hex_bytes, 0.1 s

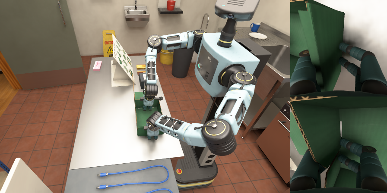R 28 815 822, -10 93 35, 8 35 -93, 0, tips 19 -6 130, 19 9 128, -19 6 125, -19 -10 127. L 53 809 593, -4 93 36, 12 36 -92, 4, tips 19 7 126, 19 -13 129, -19 -13 129, -19 6 127. Base. Camera 834, 2 66 75, 100 -2 0

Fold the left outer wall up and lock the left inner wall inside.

8028047FD800800800FFF80080080080080080080080080080080080080080381D7297EB808FFF80080F80D8007E681A8007E681A80081A81A800800800
